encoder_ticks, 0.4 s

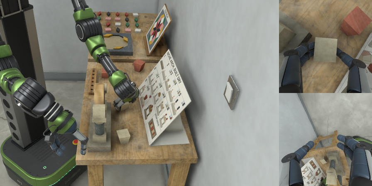R joints 18 25 89 31 -72 139, 692 -351 1016, 22 3 -97, -90 -39 -22, 61, tips 0 -39 145, 12 38 146, -12 38 146. L joints -18 33 37 -40 -97 -95, 526 149 794, -45 15 -88, 31 95 0, 45, tips 0 31 145, 12 -31 147, -12 -31 147. Torso joints 693. Base. Camera 1202 -766 1772, -42 66 -62, 81 58 7
2257,2337,3064,2406,1232,3633,61,0,-39,145,12,38,146,-12,38,146,1841,2428,2471,1590,948,961,45,0,31,145,12,-31,147,-12,-31,147,693,0,0,2048

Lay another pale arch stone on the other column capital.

2257,2337,3065,2406,1231,3633,61,0,-40,145,12,39,146,-12,39,146,1852,2313,2795,1596,850,896,30,0,16,141,12,-18,144,-12,-18,144,693,0,0,2048
